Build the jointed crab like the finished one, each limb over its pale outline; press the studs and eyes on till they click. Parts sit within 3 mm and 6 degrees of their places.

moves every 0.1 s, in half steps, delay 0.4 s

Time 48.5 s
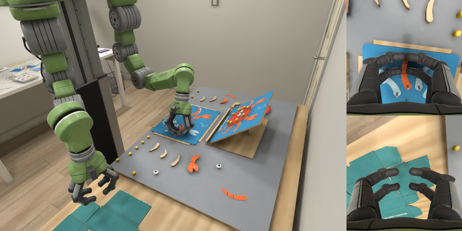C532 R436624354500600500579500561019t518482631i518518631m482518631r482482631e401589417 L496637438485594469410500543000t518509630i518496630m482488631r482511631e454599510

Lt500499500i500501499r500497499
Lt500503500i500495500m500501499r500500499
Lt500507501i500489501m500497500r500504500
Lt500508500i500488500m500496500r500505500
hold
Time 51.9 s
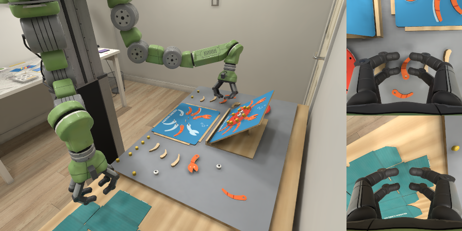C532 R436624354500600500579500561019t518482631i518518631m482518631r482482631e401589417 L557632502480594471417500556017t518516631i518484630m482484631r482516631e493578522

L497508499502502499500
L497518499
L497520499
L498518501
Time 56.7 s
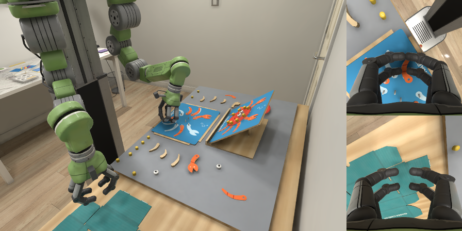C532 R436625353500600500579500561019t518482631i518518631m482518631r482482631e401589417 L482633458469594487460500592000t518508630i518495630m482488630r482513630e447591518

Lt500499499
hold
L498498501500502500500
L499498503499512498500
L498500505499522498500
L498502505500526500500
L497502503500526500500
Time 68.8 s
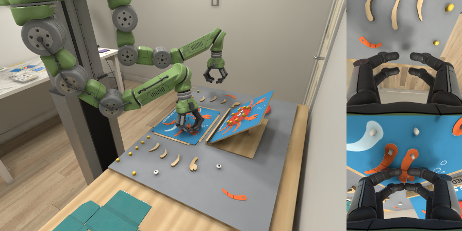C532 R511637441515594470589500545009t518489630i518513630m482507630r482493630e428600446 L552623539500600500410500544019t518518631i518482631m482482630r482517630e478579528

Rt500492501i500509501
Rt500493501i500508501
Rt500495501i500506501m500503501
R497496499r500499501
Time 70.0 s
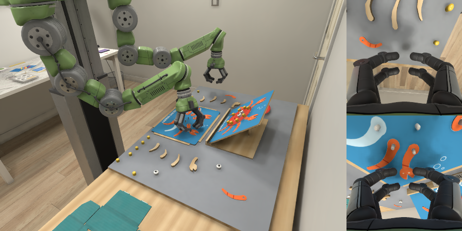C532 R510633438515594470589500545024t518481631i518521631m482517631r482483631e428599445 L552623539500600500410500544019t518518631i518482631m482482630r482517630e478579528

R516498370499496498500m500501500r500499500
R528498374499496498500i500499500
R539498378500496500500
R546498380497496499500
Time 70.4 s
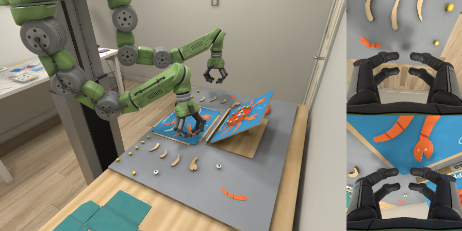C532 R510632419516594470588500547020t518483630i518519631m482516630r482484630e428599437 L552623539500600500410500544019t518518631i518482631m482482630r482517630e478579528

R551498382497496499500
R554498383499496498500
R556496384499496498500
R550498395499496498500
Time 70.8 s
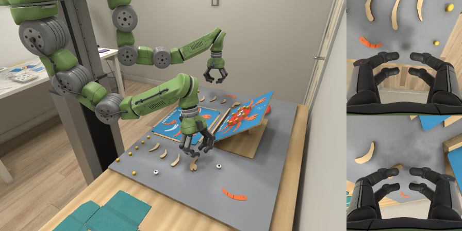C532 R517632392516594471587500550019t518483631i518518631m482517630r482483630e436594426 L552623539500600500410500544019t518518631i518482631m482482630r482517630e478579529

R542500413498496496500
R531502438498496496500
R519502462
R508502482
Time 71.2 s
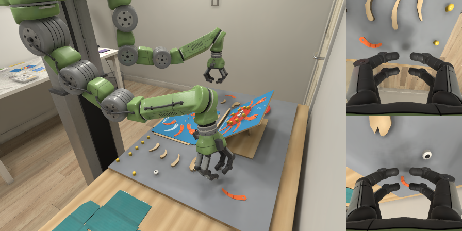C532 R530632364517594471585501552019t518483631i518518631m482517630r482483630e449581413 L552623539500600500410500544019t518518631i518482631m482482630r482517630e478579529

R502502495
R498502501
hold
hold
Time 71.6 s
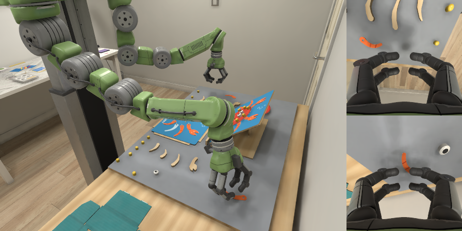C532 R535633354518594471584500554019t518483631i518518631m482517630r482483630e454572407 L552623539500600500410500544019t518518631i518482631m482482630r482517630e478579529

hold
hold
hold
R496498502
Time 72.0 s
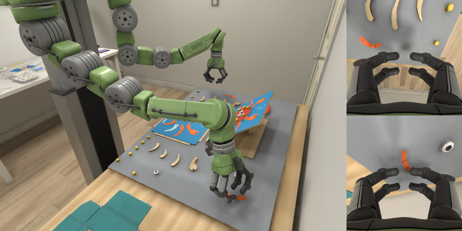C532 R536634354519594471584500554019t518483631i518518631m482517630r482483630e454572407 L552623539500600500410500544019t518518631i518482631m482482630r482517630e478579529

hold
R496498502
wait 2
R496508502
R495518504501502502500
R495520504
R496516502
R496516500
R497510499
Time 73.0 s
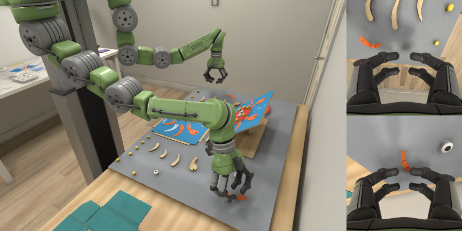C532 R535635355518594471584500554019t518483631i518518631m482517630r482483630e455572407 L552623539500600500410500544019t518518631i518482631m482482630r482517630e478579529

hold
Rt500499500
hold
hold
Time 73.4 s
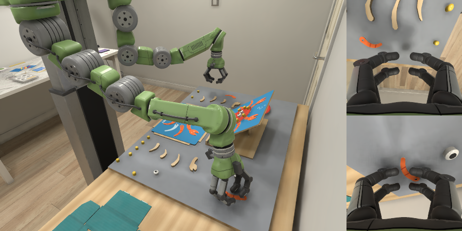C532 R536639355518594471585500553018t518483631i518517630m482517630r482483630e455571407 L552623539500600500410500544019t518518631i518482631m482482630r482517630e478579529

Rt500502501i500498501m500498501r500502501
Rt500505501i500496501m500496501r500505501
R494504500m500495500r500505500
Rt500504500i500495500m500495500r500506500
Rt500503500i500495500m500494500r500506500
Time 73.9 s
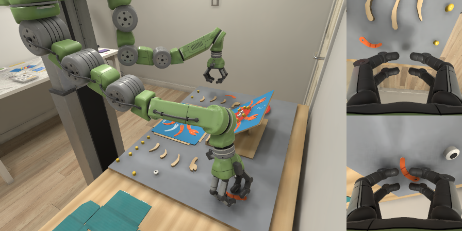C532 R536639355518594471585500553018t518483630i518517630m482517630r482483630e455570407 L552623539500600500410500544019t518518631i518482631m482482630r482517630e478579529

Rt500503500i500495500m500495500r500505500
Rt500503500i500495500m500495499r500506499
Rt500498500i500495500m500494499r500505499
Ri500498500r500504500
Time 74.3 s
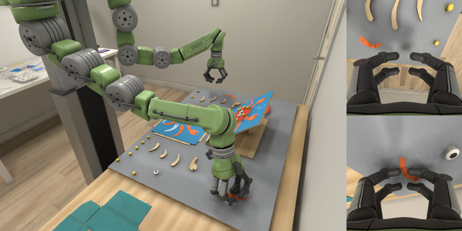C532 R536639355518594471585500553009t518488630i518512630m482512631r482489631e455570407 L552623539500600500410500544019t518518631i518482631m482482630r482517630e478579529

Rt500502498i500497498m500498498r500502498
Rt500505498i500495497m500495496r500505496
Rt500507497i500493496m500493494r500508494
hold
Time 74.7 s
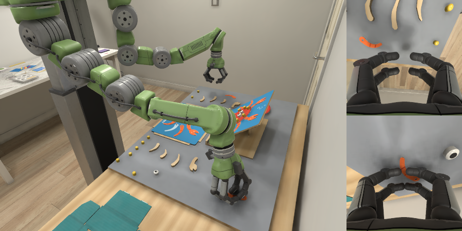C532 R536639355518594471585500553007t518487630i518510631m482507631r482494631e455570407 L552623539500600500410500544019t518518631i518482631m482482630r482517630e478579529

R494500500i500492496m500493496r500507496
R496496500
R496488500
R496480502
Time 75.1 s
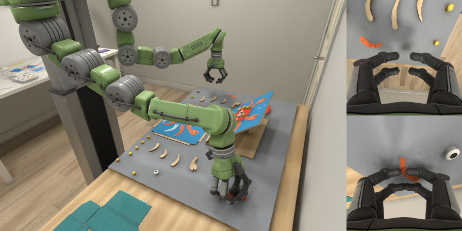C532 R536639355518594471585500553007t518488630i518510630m482506629r482495629e455570407 L552623539500600500410500544019t518518631i518482631m482482630r482517630e478579529

R496476502t500504499i500494497m500495498r500505498
R496476502t500502499i500496498m500497499r500503499
R496480500
R497482499
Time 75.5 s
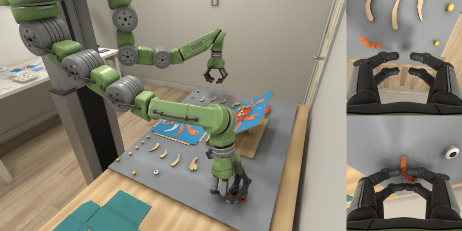C532 R535637355518594471585500553006t518488630i518510630m482506629r482495629e455571407 L552623539500600500410500544019t518518631i518482631m482482630r482517630e478579529

hold
R496496500
hold
hold
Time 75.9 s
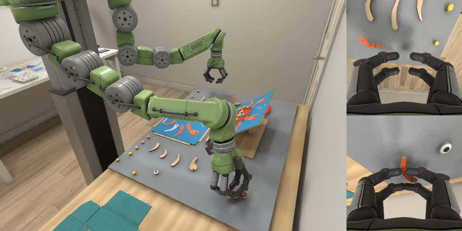C532 R536633355518594471585500553006t518488631i518510630m482507630r482494630e455571407 L552623539500600500410500544019t518518631i518482631m482482630r482517630e478579529

R493496509499496498500
R488494522499492498500
R476494542500484500500
R467494563500478500500t500503498
R455496585500468500500t500504498i500495498m500496498r500504498
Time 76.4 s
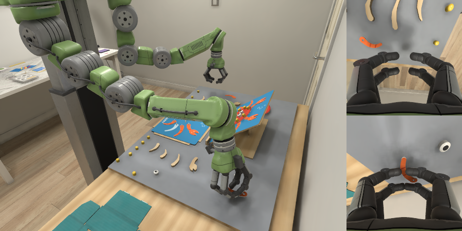C532 R535632356518594471584500554006t518488631i518510630m482507630r482494630e454573407 L552623539500600500410500544019t518518631i518482631m482482630r482517630e478579529

R448498606501460502500i500494497m500495497r500505497
R445500613501458502500t500505498i500493497m500494497r500506497
R444500616503458501500t500505497i500492495m500493496r500507496
R443500614503456501500i500491495
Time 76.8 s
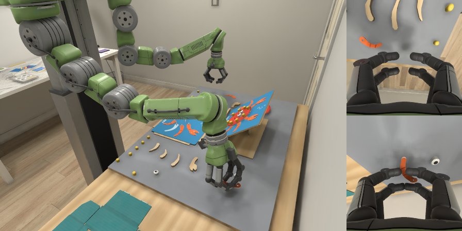C532 R531631366522594474577500564006t518488631i518510630m482507630r482494630e444586415 L552623539500600500410500544019t518518631i518482631m482482630r482517630e478579529

R445500613500456500500m500493496
R445500613500458500500r500507496
R445500613501458502500
R445500613503456501500
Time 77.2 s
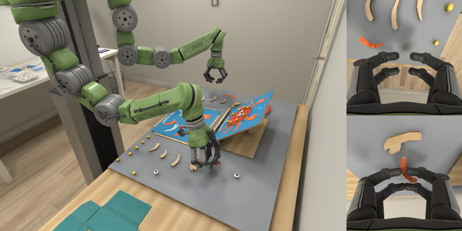C532 R518631393530594483550500587006t518489631i518510631m482506630r482495630e429598426 L552623539500600500410500544019t518518631i518482631m482482630r482517630e478579529

R446502615503456501500
R446502615503456501500
R446500611501458502500
R453500595501464502500
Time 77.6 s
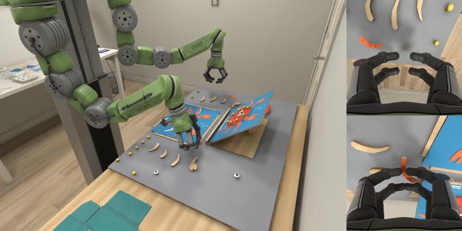C532 R508631415534594491524501597006t518488631i518510631m482506630r482495630e416604434 L552623539500600500410500544019t518518631i518482631m482482630r482517630e478579529

R462502576503470501500
R474504552503480501500
R484504530502488499500i500493496m500494497r500506497
R493504514t500504497m500495497r500505497
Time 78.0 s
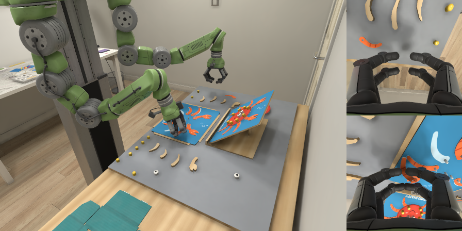C532 R497631439534594502494501600006t518488631i518510631m482506630r482495630e405606439 L552623539500600500410500544019t518518631i518482631m482482630r482517630e478579528

Rt500503498i500496498m500497499r500503499
R498500501501498502500
R497500499
R497500499500500500500r500503498
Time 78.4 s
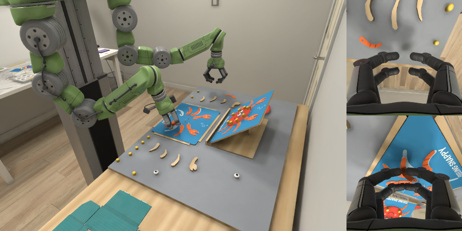C532 R492632449534594507481500598006t518488631i518510631m482506630r482495630e401606440 L552623539500600500410500544019t518518631i518482631m482482630r482517630e478579528

hold
hold
hold
hold
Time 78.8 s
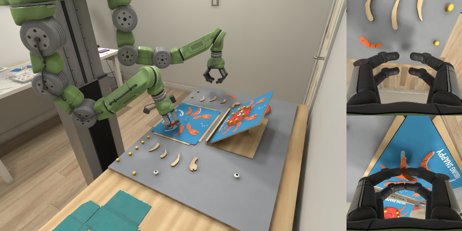C532 R492632449533594507480500598006t518488631i518510631m482507630r482494631e402606440 L552623539500600500410500544019t518518631i518482631m482482630r482517630e478579528

R499500498
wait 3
R496504502499488498500
R495510504499476498500
R496508502499482498500
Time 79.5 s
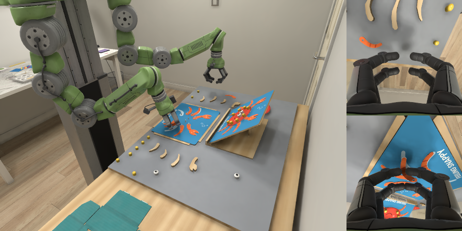C532 R492632449533594507480500598006t518488631i518510631m482507630r482494630e402606440 L552623539500600500410500544019t518518631i518482631m482482630r482517630e478579528

R497504499
R497506499
R498510501
R498512501
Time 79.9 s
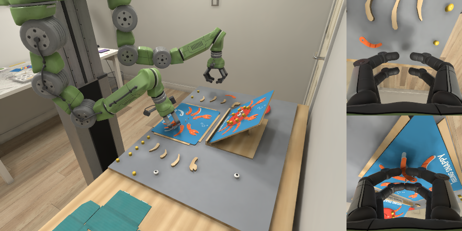C532 R492634449533594510469500595006t518488631i518510631m482507630r482494630e401607440 L552623539500600500410500544019t518518631i518482631m482482630r482517630e478579528

R497512499
R497510499
R496506500
R496504500m500496497
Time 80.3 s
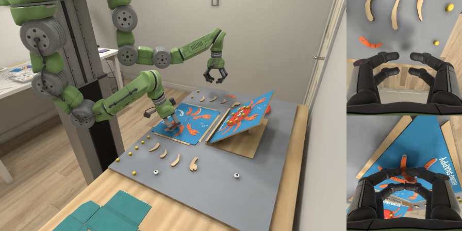C532 R492636450533594510469500595006t518488631i518510631m482507630r482494630e400607440 L552623539500600500410500544019t518518631i518482631m482482630r482517630e478579528

R497504499t500505497i500496499m500495497r500505497
Ri500495499r500506497
Rt500506496m500494496r500506496
Rt500507496i500493498m500493496r500507496
